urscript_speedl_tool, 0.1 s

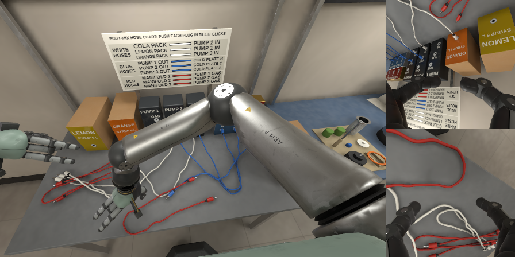R -244 641 182, -24 97 -10, -72 -24 -65, 85, tips 0 -56 145, 23 102 129, 0 47 146, -23 103 129. L -439 407 306, 32 74 59, -88 0 47, 25, tips 0 22 129, 23 -101 130, 0 -21 130, -23 -101 131. Base. Camera 739, 0 74 67, 100 0 0

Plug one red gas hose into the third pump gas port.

speedl(in_tool([0.006, -0.033, -0.011, 0.02, 0.04, -0.70]), a=5) # right
rq_move(119) # right
set_thumb([0.000, 0.027, 0.002]) # right
set_index([0.000, 0.000, 0.000]) # right
set_middle([0.000, -0.036, -0.047]) # right
set_ring([0.000, 0.000, 0.000]) # right
speedl(in_tool([0.000, 0.000, 0.000, 0.00, 0.00, 0.00]), a=5) # left
rq_move(204) # left
set_thumb([0.000, 0.000, 0.000]) # left
set_index([0.000, 0.000, 0.000]) # left
set_middle([0.000, 0.000, 0.000]) # left
set_ring([0.000, 0.000, 0.000]) # left
set_base([0.000, 0.000, 0.00])
